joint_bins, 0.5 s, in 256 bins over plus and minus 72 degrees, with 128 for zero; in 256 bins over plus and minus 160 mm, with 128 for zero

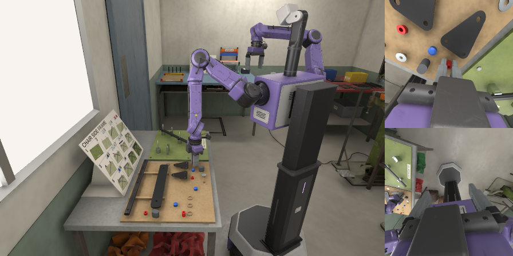R joints 151 24 72 99 3 -114 105, 357 -37 464, 0 0 -100, 0 -100 0, 94. L joints 133 29 -54 134 106 -28 -61, 155 492 28, 0 1 -100, 100 -5 0, 14. Torso joints 777. Base. Camera -743 992 702, 80 -43 -41, -47 -88 1

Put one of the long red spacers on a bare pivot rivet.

128 128 128 128 128 128 128 255 126 106 126 116 89 111 189 0 128 128 128 128
